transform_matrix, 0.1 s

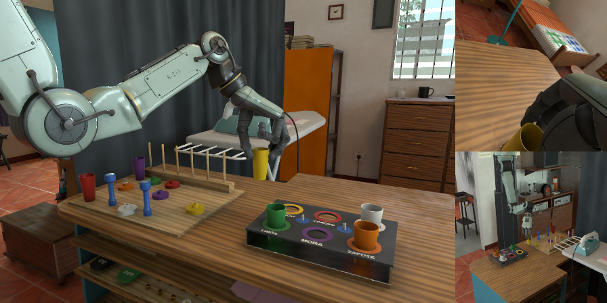R 647 148 169, 0 1 -100, 95 -31 -1, 32, tips 19 30 149, 31 80 150, 8 81 150, -13 50 71. Base. Camera 251 -484 349, 43 87 -23, 90 -44 -1
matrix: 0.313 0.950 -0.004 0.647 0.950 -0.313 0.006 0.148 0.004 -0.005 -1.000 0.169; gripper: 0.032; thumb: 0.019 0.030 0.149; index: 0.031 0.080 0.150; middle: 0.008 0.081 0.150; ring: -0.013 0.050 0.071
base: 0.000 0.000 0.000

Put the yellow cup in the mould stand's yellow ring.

matrix: 0.211 0.977 0.003 0.667 0.977 -0.211 -0.001 0.095 0.000 0.003 -1.000 0.174; gripper: 0.017; thumb: 0.021 0.037 0.147; index: 0.030 0.076 0.149; middle: 0.008 0.079 0.149
